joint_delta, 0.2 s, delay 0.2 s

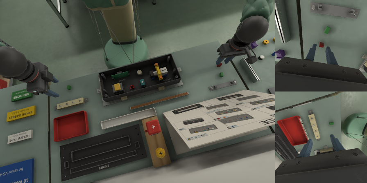R joints 94 44 -90 107 -87 91 -40, 753 -162 149, 0 0 -100, -97 -23 0, 60. L joints 113 87 -120 111 88 -82 30, 607 621 45, 0 0 -100, 12 -99 0, 32. Torso joints 569. Camera 976 240 665, -34 -7 -94, 1 100 -8

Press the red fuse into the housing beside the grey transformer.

L484497496498492521521500
